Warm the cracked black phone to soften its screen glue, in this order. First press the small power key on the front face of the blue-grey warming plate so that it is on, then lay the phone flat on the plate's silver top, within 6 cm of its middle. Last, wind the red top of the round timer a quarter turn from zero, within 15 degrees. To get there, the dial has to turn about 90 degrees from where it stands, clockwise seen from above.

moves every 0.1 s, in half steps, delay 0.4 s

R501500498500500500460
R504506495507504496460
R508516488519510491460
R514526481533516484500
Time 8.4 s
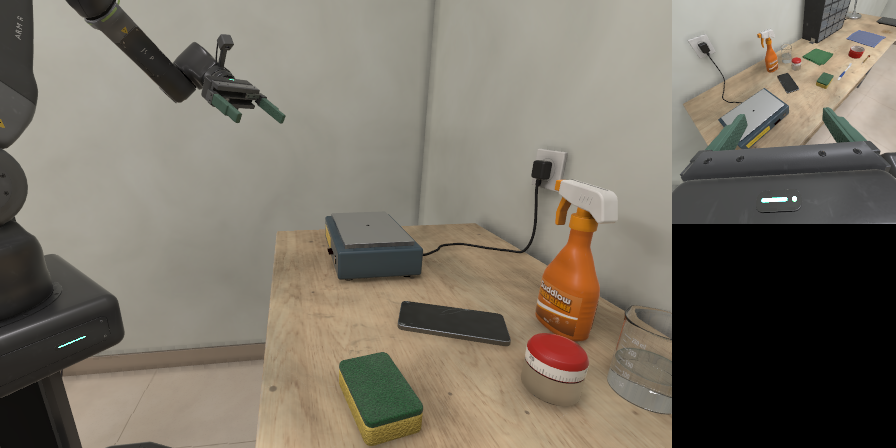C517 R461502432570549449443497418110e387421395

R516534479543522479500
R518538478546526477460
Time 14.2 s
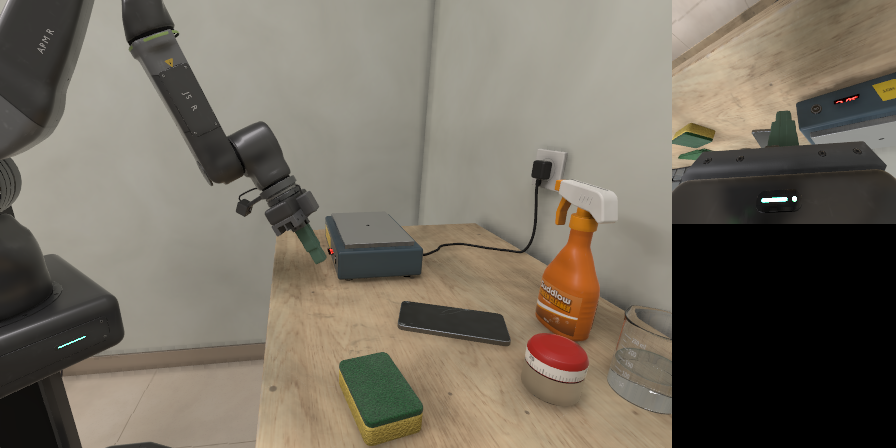C517 R494564393549587489521500598000e430432383

R599502463500502500540
R601502465498502499540
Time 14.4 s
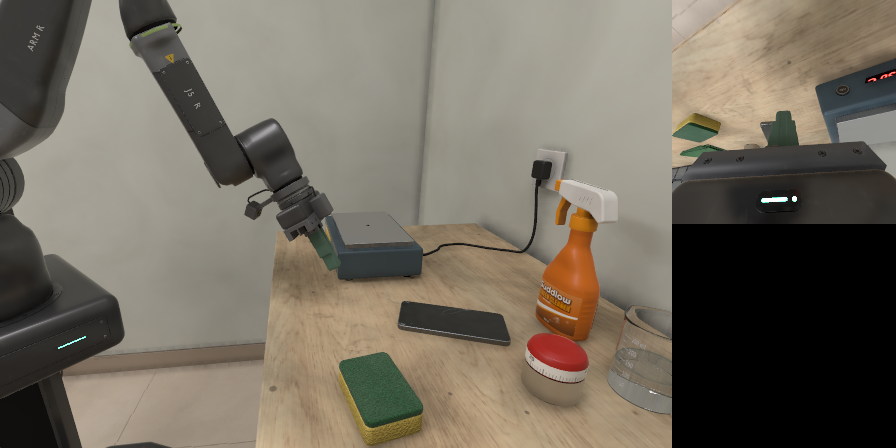C517 R501563383549587489522500598000e432432377

R598504467498502499540
R589504470500504500540
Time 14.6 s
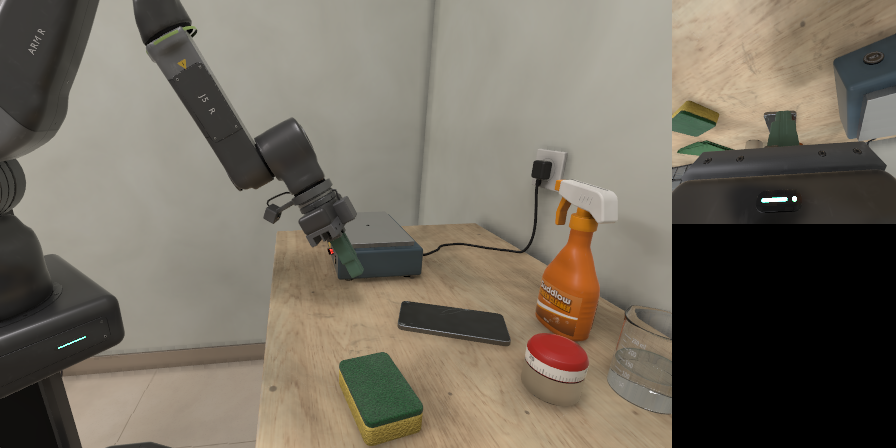C517 R511563377548587489523500597009e436434374

R568502477
R544500485
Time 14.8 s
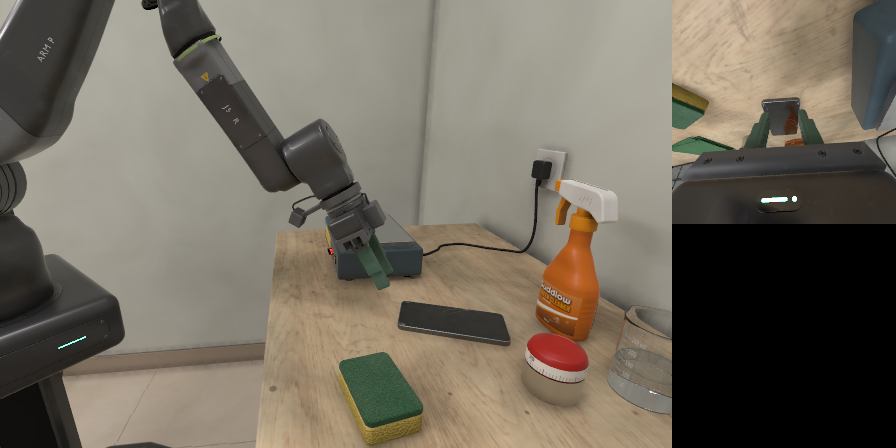C517 R523564373548587489524500597050e441437374

R523498492499500498500
R511498497
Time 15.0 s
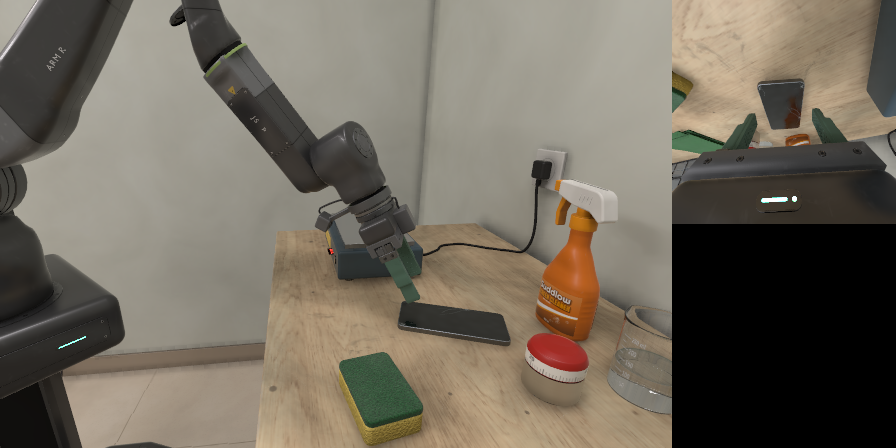C517 R533564370548587488524500597090e446442374

hold
hold
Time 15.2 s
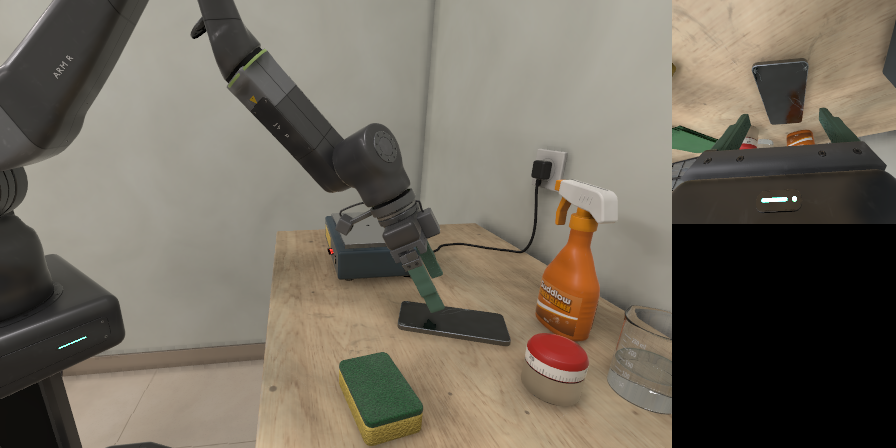C517 R540565367547587488525500597100e450445374

hold
hold
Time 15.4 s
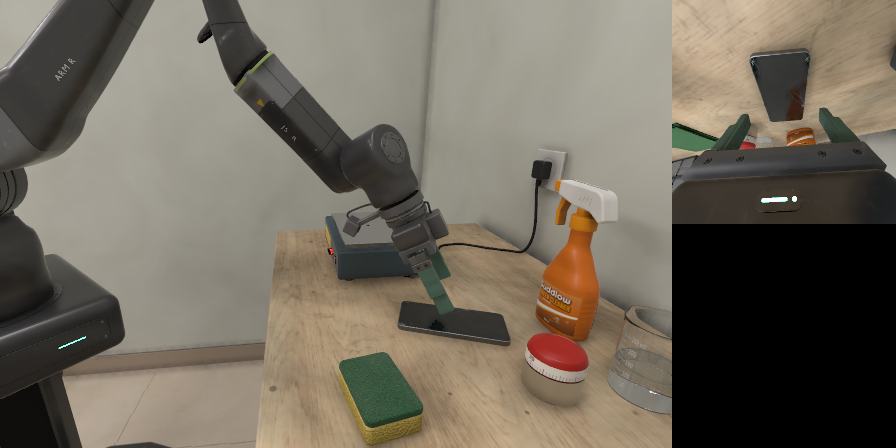C517 R542565367548587487525500597100e451447373

hold
R498496499
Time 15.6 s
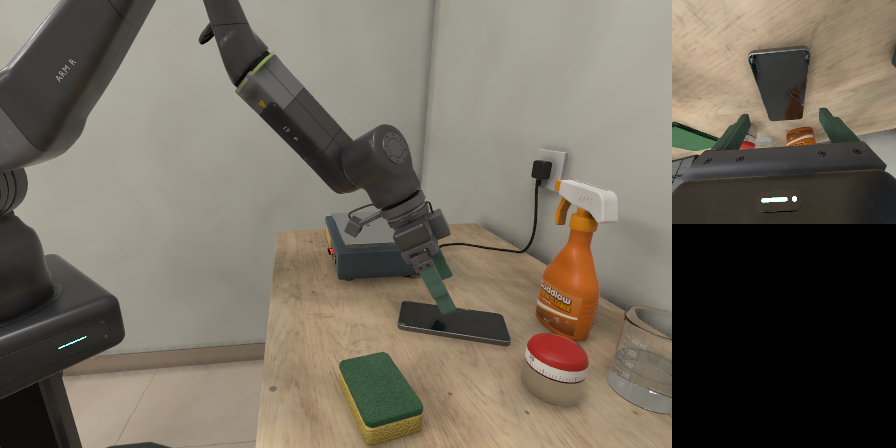C517 R543565367548587487525500597100e452447373

hold
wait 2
R504516499
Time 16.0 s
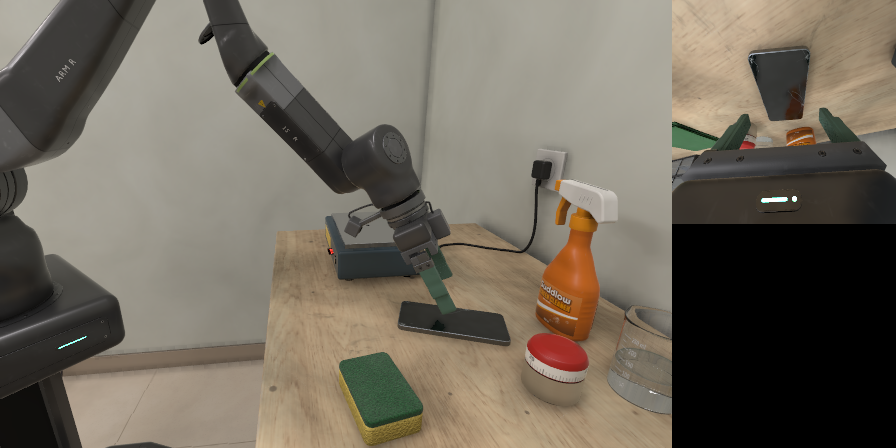C517 R543565367548587487525500597100e452447373

R511536497
R512542495
R509536496
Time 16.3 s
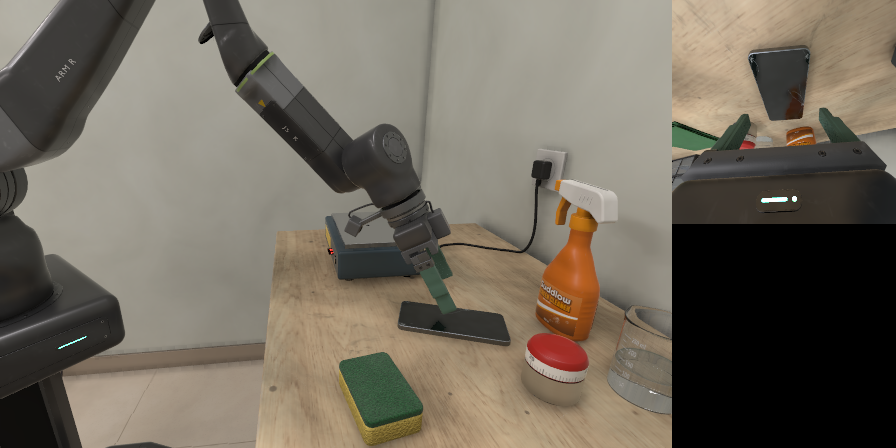C517 R543565367548587487525500597100e452447373

R504530499
R500522500
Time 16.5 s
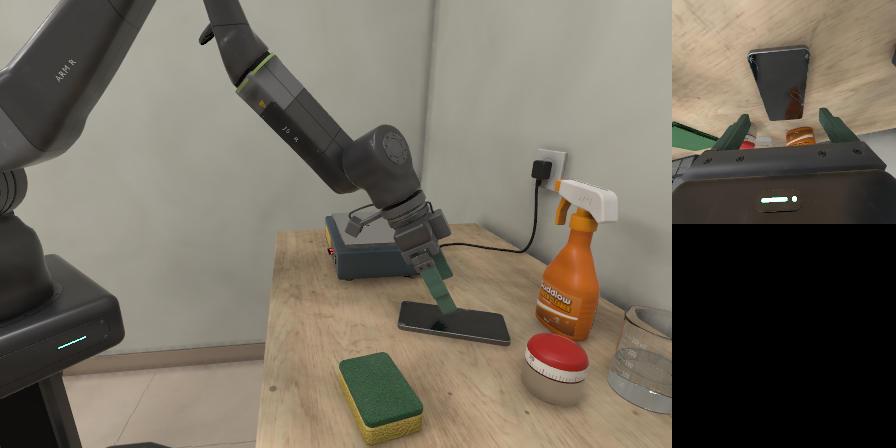C517 R543566367548587487525500597100e453448373

R498512499
hold
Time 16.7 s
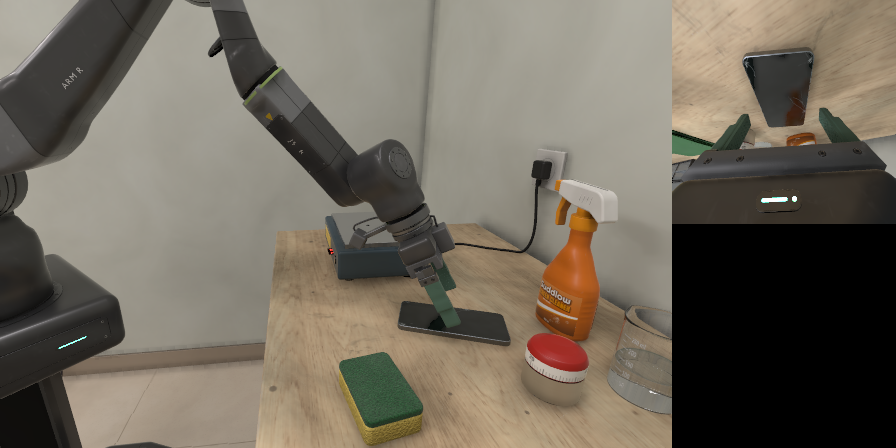C517 R545571366548587487526500597100e456452373

hold
R498498501500500500461
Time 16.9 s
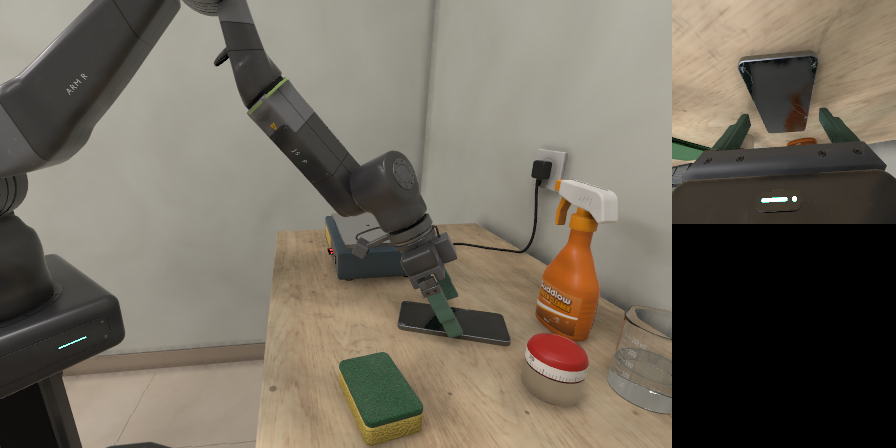C517 R546575366548587487526500597100e458455373

hold
hold
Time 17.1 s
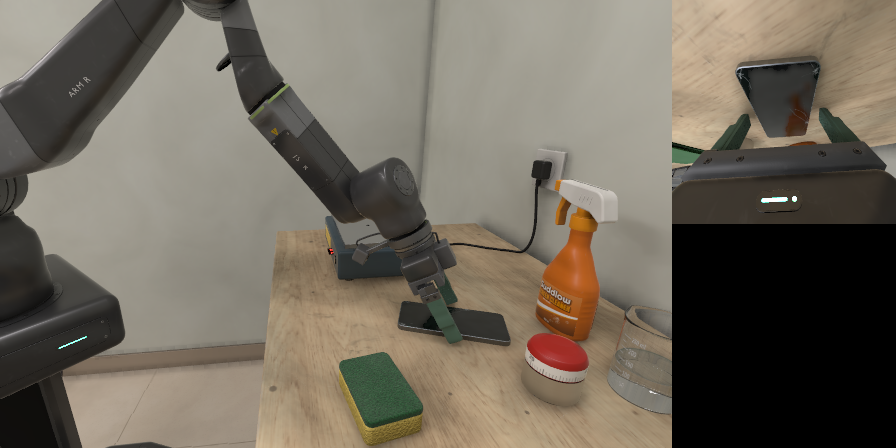C517 R546576366548587487525500597100e459456373

hold
hold
hold
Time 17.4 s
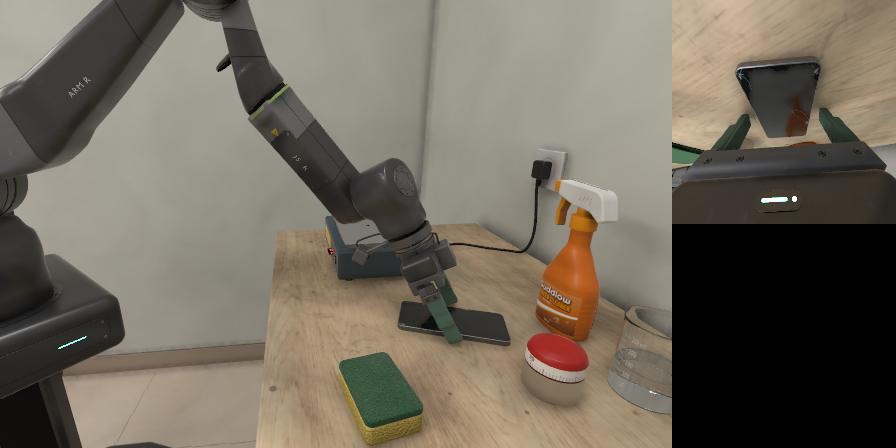C517 R546577366548587487525500597100e459456373

hold
hold
hold
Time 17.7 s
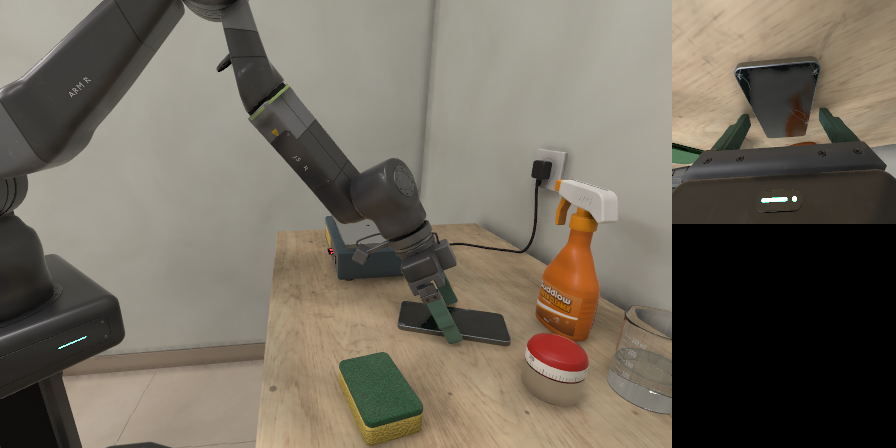C517 R546577366548587487525500597100e459456373

hold
hold
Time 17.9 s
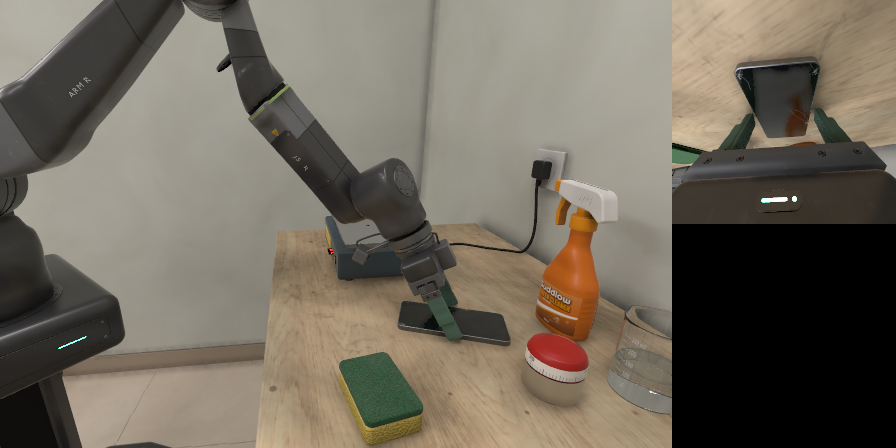C517 R546577366548587487525500597077e459456373

hold
R496472499
R496444501
R493422511
R491416518
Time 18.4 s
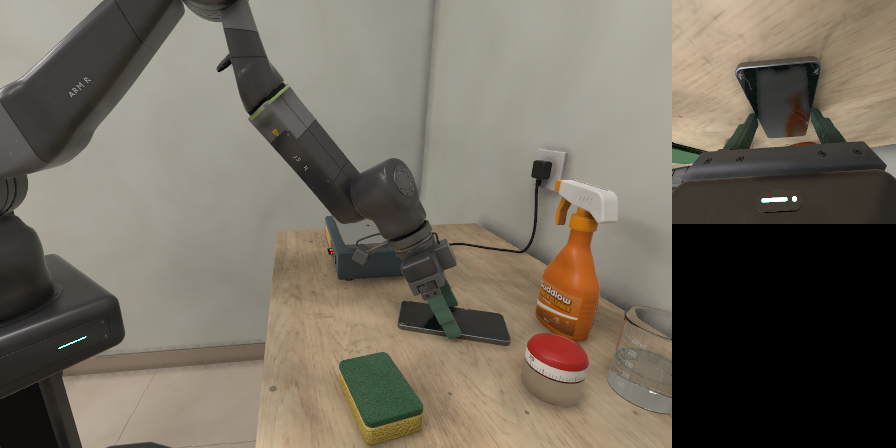C517 R546577366548587487525500597077e459456373

R490426520
R489448518
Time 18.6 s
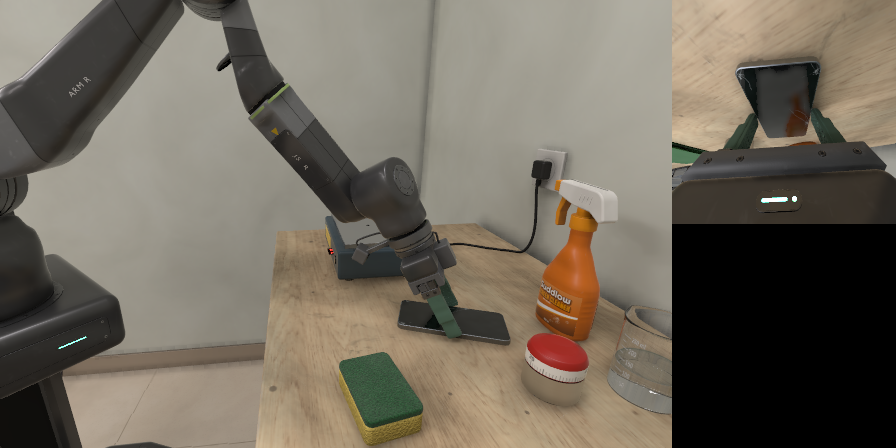C517 R546575366548587487525500597077e458455373

R493472511
hold
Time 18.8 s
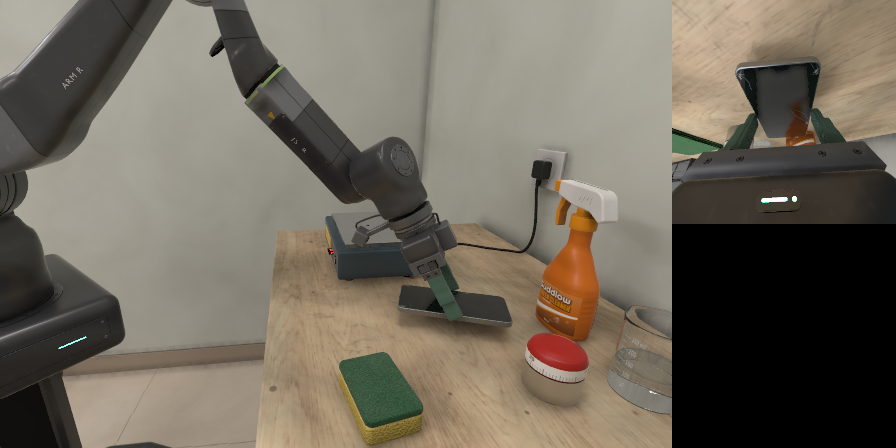C517 R545567367548587487525500597077e454450374

hold
hold
